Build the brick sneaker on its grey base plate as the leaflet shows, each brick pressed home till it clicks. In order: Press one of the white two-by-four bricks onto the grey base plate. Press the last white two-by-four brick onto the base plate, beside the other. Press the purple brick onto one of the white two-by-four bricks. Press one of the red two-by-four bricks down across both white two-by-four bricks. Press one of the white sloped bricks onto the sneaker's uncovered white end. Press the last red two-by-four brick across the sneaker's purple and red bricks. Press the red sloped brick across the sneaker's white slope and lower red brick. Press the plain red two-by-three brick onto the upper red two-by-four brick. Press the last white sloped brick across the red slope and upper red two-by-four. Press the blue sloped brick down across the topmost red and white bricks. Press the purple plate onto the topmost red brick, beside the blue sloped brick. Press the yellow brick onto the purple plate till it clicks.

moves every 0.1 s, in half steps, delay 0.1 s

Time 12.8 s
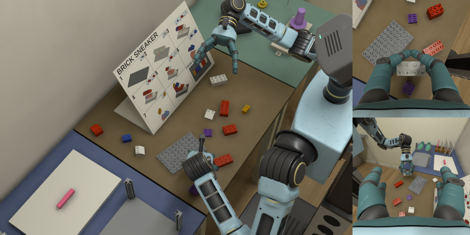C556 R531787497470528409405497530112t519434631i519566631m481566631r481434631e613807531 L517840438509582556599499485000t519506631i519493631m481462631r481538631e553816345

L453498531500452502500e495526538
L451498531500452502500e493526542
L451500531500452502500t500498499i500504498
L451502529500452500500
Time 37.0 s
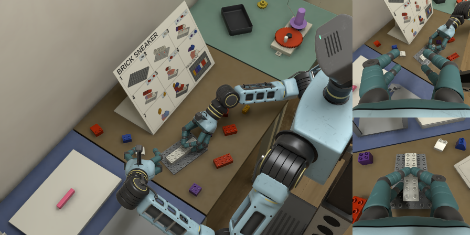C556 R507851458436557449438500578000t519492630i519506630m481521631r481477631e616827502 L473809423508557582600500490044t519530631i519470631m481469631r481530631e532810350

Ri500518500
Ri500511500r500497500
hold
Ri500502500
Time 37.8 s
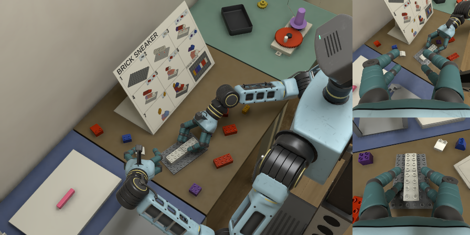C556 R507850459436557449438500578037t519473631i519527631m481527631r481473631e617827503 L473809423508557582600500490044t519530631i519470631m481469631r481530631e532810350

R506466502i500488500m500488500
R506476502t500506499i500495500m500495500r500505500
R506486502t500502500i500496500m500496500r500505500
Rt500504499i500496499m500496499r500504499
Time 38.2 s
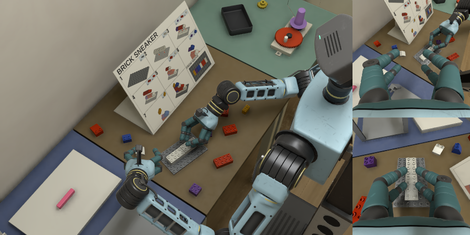C556 R507845459436557449438500578014t519485631i519516631m481516631r481483631e616826503 L473809423508557582600500490044t519530631i519470631m481469631r481530631e532810350

Rt500507498i500491497m500491497r500509497
Rt500502499i500497499m500497499r500502499
Rt500504499i500493498m500493498r500507498
Rt500500501i500500501m500500501r500500501
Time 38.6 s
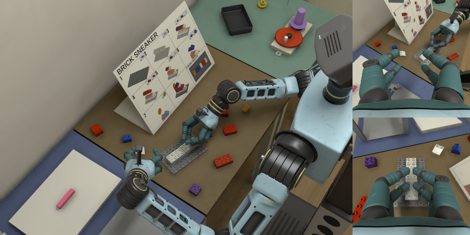C556 R507845459436557449438500578004t519490630i519510629m481511629r481489629e616826504 L473809423508557582600500490044t519530631i519470631m481469631r481530631e532810350

R504504500t500506497i500491496m500491496r500509496
R504510500t500502501i500499502m500499502r500500502
R504514500t500502501r500500502
R502516502m500501503r500499503
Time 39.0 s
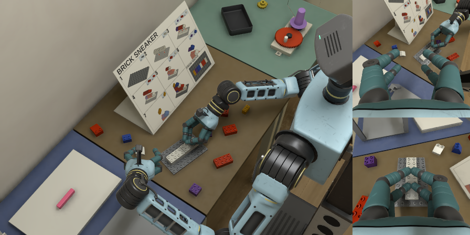C556 R507846459436557449437500578000t519493630i519507629m481507629r481492629e617826503 L473809423508557582600500490044t519530631i519470631m481469631r481530631e532810350

R502516502t500503501i500497501m500498501r500502501
R502518500t500503500m500497500r500504500
R502520500m500497500r500504500
R500520500500500500500t500504498i500494497m500495498r500506498
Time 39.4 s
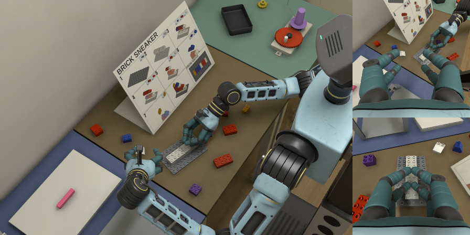C556 R508848459436557449438500578000t519494632i519507632m481507631r481492631e617826503 L473809423508557582600500490044t519530631i519470631m481469631r481530631e532810350

R500520500m500494498
Rt500504498i500494497
hold
hold
R500492500m500495499
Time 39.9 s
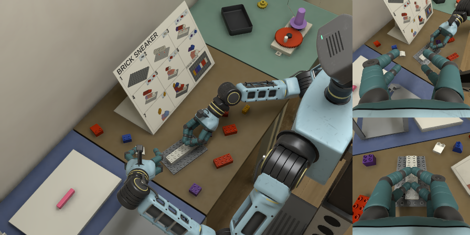C556 R508848459436556448437500578000t519494631i519507631m481506631r481492631e617826503 L474809423508557582600500490044t519530631i519470631m481469631r481530631e532810350

R502466494500498498500t500495500i500503500m500503500r500498500
R503450462500492500500t500483501i500516501m500515501r500485501
R509442428500486502500t500480500i500523500m500523500r500478500
R514456398500482502500t500480500i500521500m500521500r500480500
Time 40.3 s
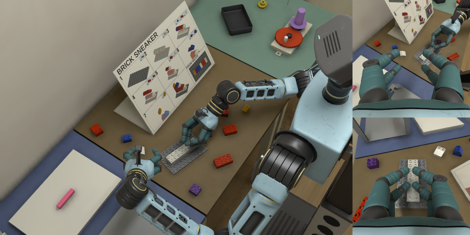C556 R507843456437557447436500577012t519485632i519513632m481513631r481486631e616826503 L473809423508557582600499490044t519530631i519470631m481469631r481530631e532810350

R514474382500480500500t500489499i500513499
R513488378500480500500
R511496378500482500500
R514504380500482500500
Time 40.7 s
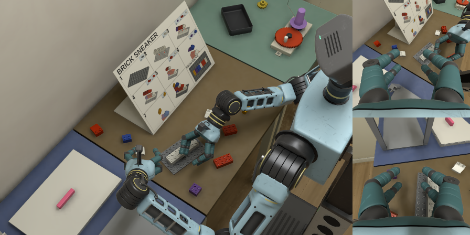C556 R509839437443557441428500569043t519470631i519530631m481530631r481471631e611826497 L473809423508557582600500490044t519530631i519470631m481469631r481530631e532810350

R514512388500482502500
R512520408498484502500
R509524434498486500500e478492484
R507520462e482492498
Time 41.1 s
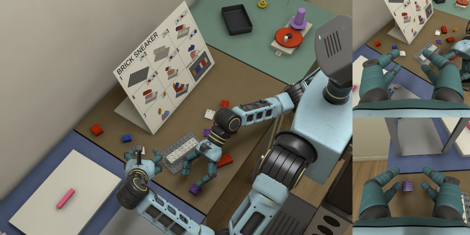C556 R511841419449557436422500562044t519470631i519530631m481530631r481470631e606826489 L473809423508557582600500490044t519530631i519470631m481469631r481530631e532810350

R504510484500496500500
hold
hold
hold
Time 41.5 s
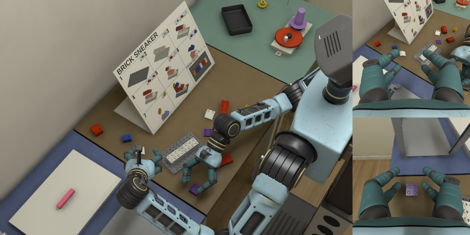C556 R511843416451557434420500560044t519470631i519530631m481530631r481470631e604825488 L473809423508557582600500490044t519530631i519470631m481469631r481530631e532810350

R504522502
R504544504t500505500i500495500m500495500r500505500
R504556506500502500500
R504552504i500495500m500495500r500505500
R504536502t500505500i500495500m500495500r500505500
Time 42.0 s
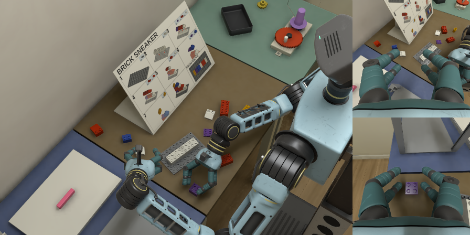C556 R511849416451557434420500560038t519473631i519528631m481527631r481473631e606825488 L473809423508557582600500490044t519530631i519470631m481469631r481530631e532810350

Ri500495500m500495500r500505500
Rt500504500i500495500m500495500r500505500
Rt500504500i500495500m500495500r500505500
Rt500504500i500495500m500499500r500499500
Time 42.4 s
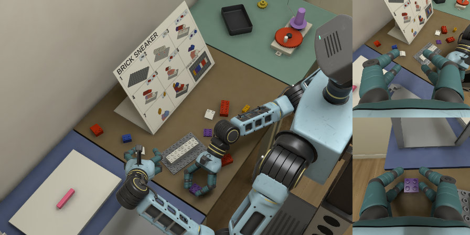C556 R511853416450557435420500561028t519478631i519522631m481523631r481477631e607826488 L473809423508557582600500490044t519530631i519470631m481469631r481530631e532810350

Rt500504500i500495500r500499500
Rt500504500i500495500m500500499
Rt500504500i500495500
Rt500504500i500495500
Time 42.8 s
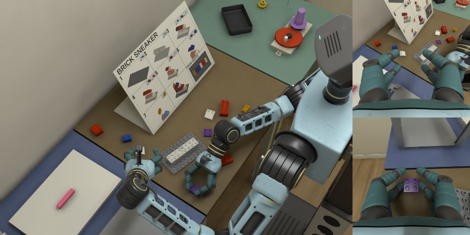C556 R511853416450557435420500561018t519483631i519517631m481523632r481476631e607826488 L473809423508557582600500490044t519530631i519470631m481469631r481530631e532810350

Rt500504500i500495500r500501500
Rt500504500i500495500
Rt500504500i500495500
Rt500504500i500495500
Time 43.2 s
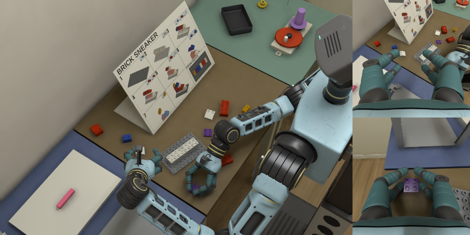C556 R511853416450557435420500561008t519488631i519511631m481523631r481476631e607826488 L473809423508557582600500490044t519530631i519470631m481469631r481530631e532810350

Rt500504500i500495500
Rt500504500i500495500
R502496500t500504500
R502478500t500505498i500492496m500491498r500511497
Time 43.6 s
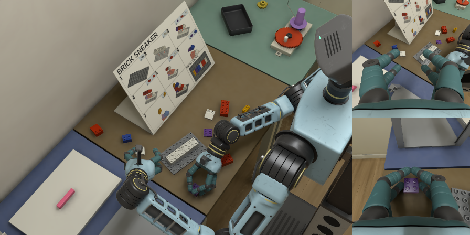C556 R511853416450557435420500561000t519492631i519506631m481523631r481477632e607826488 L473809423508557582600500490044t519530631i519470631m481469631r481530631e532810350

R502458500t500507496i500488493m500487496r500515495
R502442502t500501498i500496497m500495499r500506498
R504442502t500501499
R504456500r500504499
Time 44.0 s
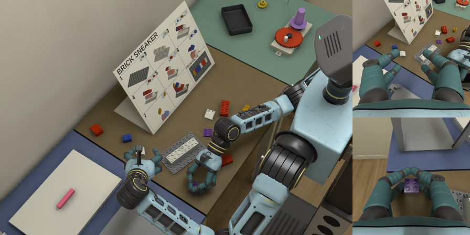C556 R511848416450557435420500561000t519493630i519505630m481522631r481479631e606825488 L473809423508557582600500490044t519530631i519470631m481469631r481530631e532810350

hold
R502490500
hold
hold
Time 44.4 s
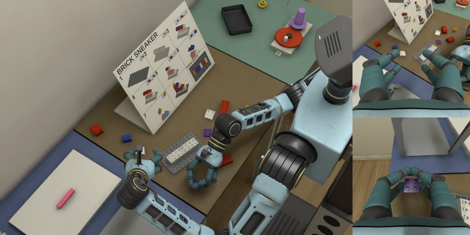C556 R511843416450557435421500561000t519492630i519506630m481522631r481478631e605825488 L473809423508557582600500490044t519530631i519470631m481469631r481530631e532810350

hold
R492482514500504500500
R481468532500510500500
R463462557502514500500
R452468575502518500500
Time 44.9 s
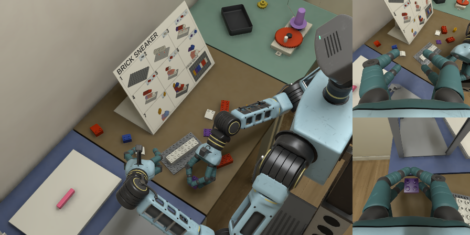C556 R510841418449557436422500562000t519492630i519506630m481522631r481478631e604825489 L473809423508557582600500490044t519530631i519470631m481469631r481530631e532810350

R442476589502518500500
R438486595500520500500
R438496593500520500500e475480527
R444504587500518500500
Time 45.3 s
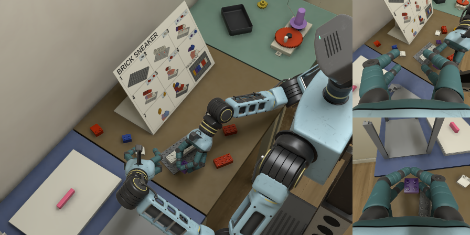C556 R501837432443558441428500570000t519492630i519506630m481522631r481478631e601822492 L473809423508557582600500490044t519530631i519470631m481469631r481530631e532810350

R455512571500516500500
R467518553500514500500
R483516530
hold
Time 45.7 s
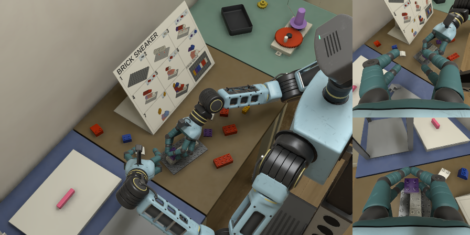C556 R492838444438558447435501576000t519492630i519506630m481522631r481478631e598820495 L473809423508557582600500490044t519530631i519470631m481469631r481530631e532810350

hold
hold
hold
R504510502500502502500
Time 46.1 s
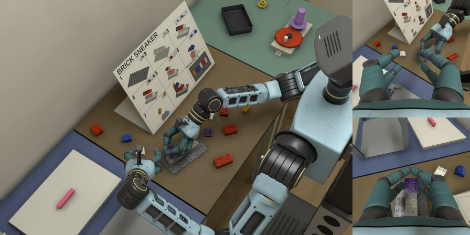C556 R491840446437558448436500577000t519492630i519506630m481522631r481478631e598820496 L473809423508557582600500490044t519530631i519470631m481469631r481530631e532810350

R506520502500504504500
R508528502
R506528500
R504520500
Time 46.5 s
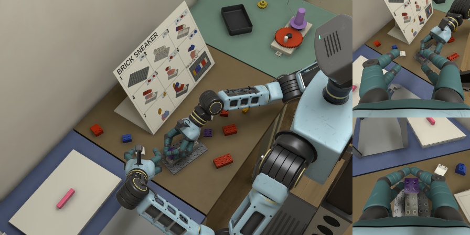C556 R491843446436557449438499578000t519492630i519506630m481522631r481478631e600821495 L473809423508557582600500490044t519530631i519470631m481469631r481530631e532810350

hold
hold
hold
hold
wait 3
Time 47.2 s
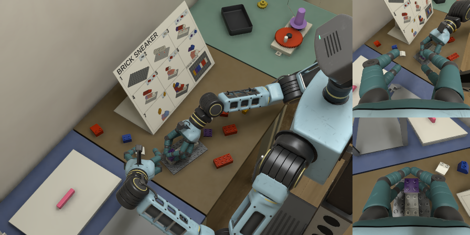C556 R491845446435557449438499578000t519492630i519506630m481522631r481478631e600821495 L473809423508557582600500490044t519530631i519470631m481469631r481530631e532810350

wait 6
R502500500500500502500
hold
hold
R504502500
hold
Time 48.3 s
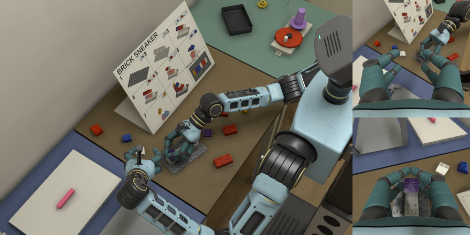C556 R491845446435557449438499578000t519492630i519506630m481522631r481478631e601822495 L473809423508557582600500490044t519530631i519470631m481469631r481530631e532810350

R502502500
R502502500
R502502500
hold
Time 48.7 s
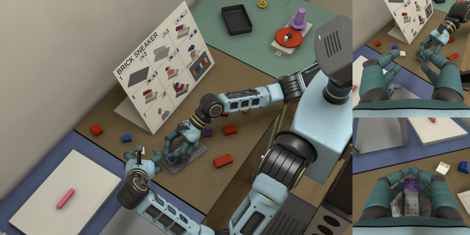C556 R491846446435557449438499578000t519492630i519506630m481522631r481478631e601822495 L473809423508557582600500490044t519530631i519470631m481469631r481530631e532810350

R504502500
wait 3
Ri500497499
Rt500496500i500504500m500498499r500502499
Rt500487501i500514501m500502500r500498500
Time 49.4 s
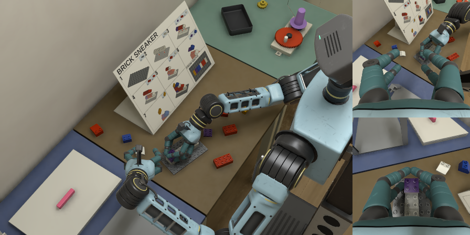C556 R491846446435557449438499578000t519492630i519506630m481522631r481478631e601822495 L473809423508557582600500490044t519530631i519470631m481469631r481530631e532810350

Rt500481501i500520501m500504500r500495500
R502500500i500518500m500504500r500495500
Ri500512500
hold
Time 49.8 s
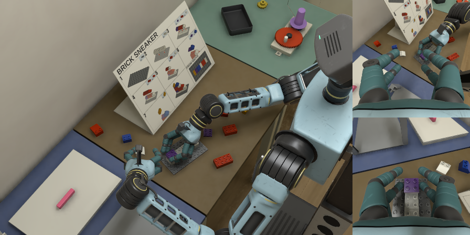C556 R491846446435557449438499578033t519475632i519523631m481526631r481474631e601822494 L473809423508557582600500490044t519530631i519470631m481469631r481530631e532810350

hold
R502496502i500501500
R502484502
R502472502t500508500i500493500m500493500r500507500
R504464502t500513500i500488500m500488500r500512500
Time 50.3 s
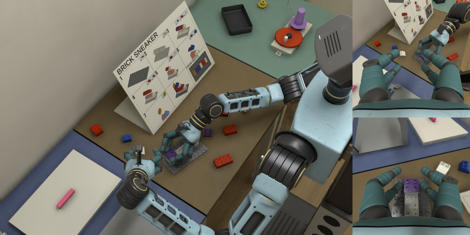C556 R491846446435557449438499578038t519473631i519527631m481527631r481473631e601822495 L473809423508557582600500490044t519530631i519470631m481469631r481530631e532810350

R506466502i500488500m500488500
R506476504i500495500m500495500r500505500
R506486504i500496500m500496500r500505500
Rt500504498i500495498m500495498r500505498
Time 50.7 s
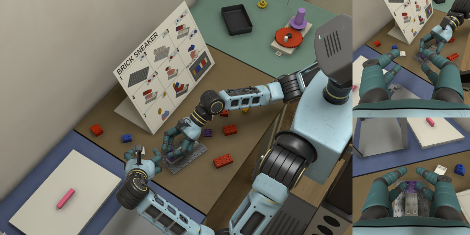C556 R492841446435557449438499578015t519485632i519516631m481516631r481483631e600821495 L473809423508557582600500490044t519530631i519470631m481469631r481530631e532810350

Rt500501500i500499500m500499500r500501500
Rt500499500i500499500m500499500r500501500
Rt500499501
Rt500504498i500494498m500495498r500505498
Rt500501500i500499500m500499500r500501500
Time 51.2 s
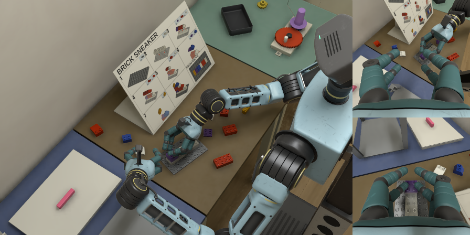C556 R492840446435557449438499578012t519486631i519514631m481514631r481486631e601821495 L473809423508557582600500490044t519530631i519470631m481469631r481530631e532810350

Rt500505498i500493498m500493498r500507498
Rt500503501i500498501m500498501r500502501
R504504500i500497501m500498501
R504512500t500502501i500498501m500498501r500501501
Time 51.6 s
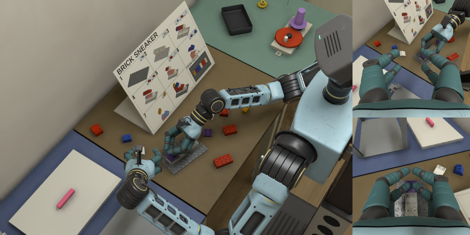C556 R492840446435557449438499578002t519491630i519509630m481510630r481490630e601821496 L473809423508557582600500490044t519530631i519470631m481469631r481530631e532810350

R502516502t500504500i500496501m500497501r500503501
R502516502t500504500i500496500m500496500
R502514500i500496500m500496500r500504500
R502516500t500501499i500497499m500498499r500502499
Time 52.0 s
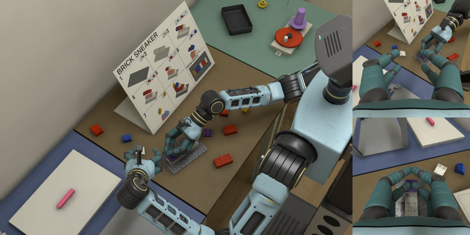C556 R492842446435556449438499578000t519494631i519507632m481508631r481491631e601822495 L473809423508557582600500490044t519530631i519470631m481469631r481530631e532810350

R502514500t500504498i500493497m500494498r500506498
R502516500
R502516500m500494498
hold
hold
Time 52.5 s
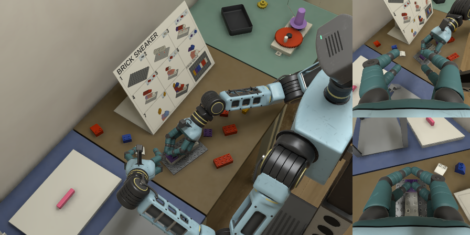C556 R492843446434556449438498578000t519494631i519506631m481507631r481492631e601822495 L473809423508557582600500490044t519530631i519470631m481469631r481530631e532810350

R502490502m500495498
R506464506500496498500t500496500i500502499m500502500r500497500
R525444525500486498500t500483500i500516500m500515500r500485500
R549434549500472500500t500477500i500523500m500523500r500478500
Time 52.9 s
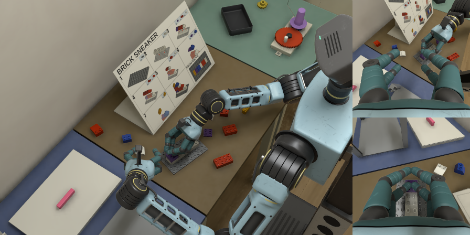C556 R492840447436557449437499578000t519492631i519507631m481508631r481492631e601822495 L473809423508557582600499490044t519530631i519470631m481469631r481530631e532810350

R572446573500464500500i500521500r500480500
R582462584500462500500t500489500
R588478590500464500500
R588488594500464500500
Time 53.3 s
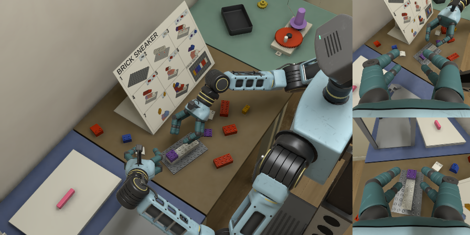C556 R503832458446557438424499565042t519471631i519529631m481528631r481471631e604820506 L473809423508557582600500490044t519530631i519470631m481469631r481530631e532810350

R590496594500466500500
R592500596500466498500
R592504596500466498500
R592508596500466498500
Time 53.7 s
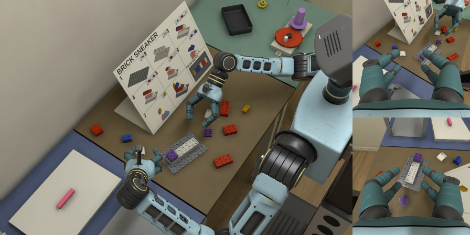C556 R518832473458557430414499550044t519470631i519530631m481530631r481470631e614819516 L473809423508557582600500490044t519530631i519470631m481469631r481530631e532810350

R590514594500466500500
R590522592500466500500
R586532590500464498500
R578540582500466498500
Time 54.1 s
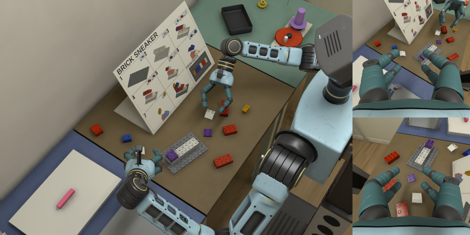C556 R532835488472558423406499533044t519470631i519530631m481530631r481470631e622817524 L473809423508557582600500490044t519530631i519470631m481469631r481530631e532810350

R561546567500470498500
R545546547500476500500
R527534525500484500500
R514518512
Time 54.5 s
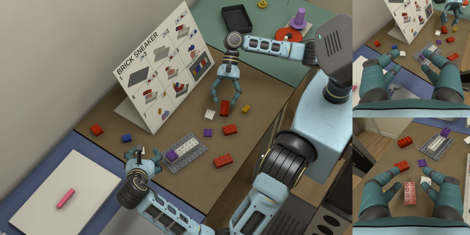C556 R542842498485557420402499518044t519470631i519530631m481530631r481470631e625815527 L473809423508557582600500490044t519530631i519470631m481469631r481530631e532810350

hold
hold
hold
R504522502
R504544504500498498500t500505500i500495500m500495500r500505500
